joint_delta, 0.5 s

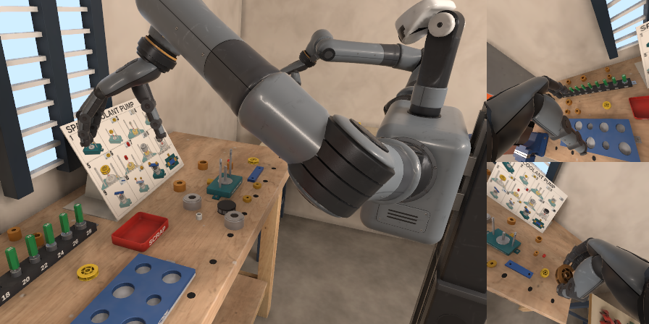R joints 68 120 -52 128 103 -59 29, 498 -364 288, 0 1 -100, 100 8 0, 38, tips 17 19 123, 26 73 124, 6 74 124, -14 42 57. L joints 94 104 -63 94 -98 93 -132, 515 416 372, 0 0 -100, -79 -61 0, 96, tips 17 13 122, 29 -106 123, 6 -107 125, -18 -107 121. Torso joints 685. Base. Camera 73 859 588, 39 -83 -41, -89 -45 5

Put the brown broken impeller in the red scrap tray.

R500496502500497497504485t501515498i499492499m500492498r500499501 L499501499498501497498500 B504500519
